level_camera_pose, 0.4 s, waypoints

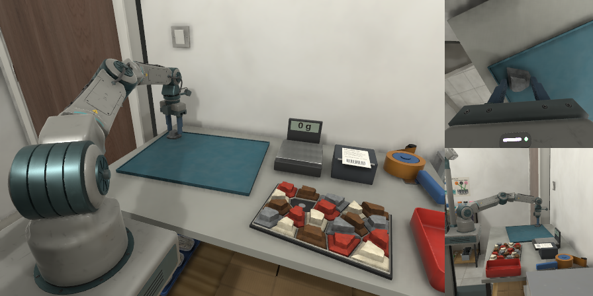R -210 413 1061, -1 100 -1, 81 0 -59, 51. Base. Camera 455, 0 43 90, 100 1 0
R447603515499600499581500441051 B500500500

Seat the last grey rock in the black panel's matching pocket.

R448606515
